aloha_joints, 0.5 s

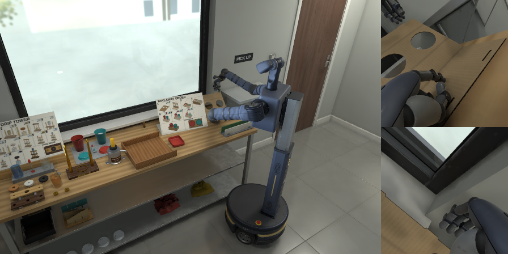R joints 57 39 -26 65 29 -85 27, 673 -457 1010, -10 0 -100, 89 -46 -8, 40, tips 15 19 125, 21 74 126, 4 74 125, -13 75 122, -27 77 109. L joints 70 -4 -122 56 52 6 41, 532 -210 804, 7 -39 -92, -38 84 -39, 0, tips 33 -78 94, 29 -110 121, 6 -40 64, -10 -37 59, -22 -38 54. Torso joints 739. Base. Camera -381 1742 2041, 45 -73 -51, -85 -53 1
[1.230, -0.077, -2.123, 0.981, 0.900, 0.111, 0.719, 0.00, 0.033, -0.078, 0.094, 0.029, -0.110, 0.121, 0.006, -0.040, 0.064, -0.010, -0.037, 0.059, -0.022, -0.038, 0.054, 0.990, 0.672, -0.449, 1.141, 0.500, -1.477, 0.464, 0.42, 0.015, 0.019, 0.125, 0.021, 0.074, 0.126, 0.004, 0.074, 0.125, -0.013, 0.075, 0.122, -0.027, 0.077, 0.109, 0.739, 0.000, 0.000, 0.000]

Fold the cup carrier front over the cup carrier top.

[1.239, -0.099, -2.162, 0.962, 0.909, 0.109, 0.746, 0.00, 0.034, -0.077, 0.096, 0.027, -0.101, 0.125, 0.006, -0.040, 0.064, -0.010, -0.038, 0.058, -0.022, -0.038, 0.054, 0.951, 0.637, -0.429, 1.049, 0.493, -1.426, 0.527, 0.18, 0.016, 0.038, 0.122, 0.021, 0.062, 0.124, 0.004, 0.066, 0.124, -0.013, 0.068, 0.122, -0.028, 0.070, 0.109, 0.739, 0.000, 0.000, 0.000]
